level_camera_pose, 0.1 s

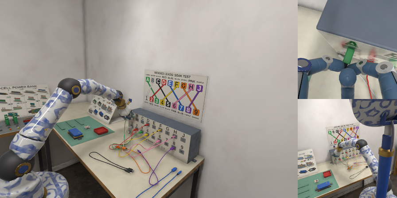R -122 433 1088, 26 82 52, 58 29 -76, 11, tips 0 -14 132, 2 5 131, 18 -10 95. Base. Camera 561, 1 24 97, 100 -6 0
R470608522526582552558529424011t500500500i500500500m500500500 B500500500

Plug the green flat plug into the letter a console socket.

R470608522527581552558529424020t500492503i510502506m500500501
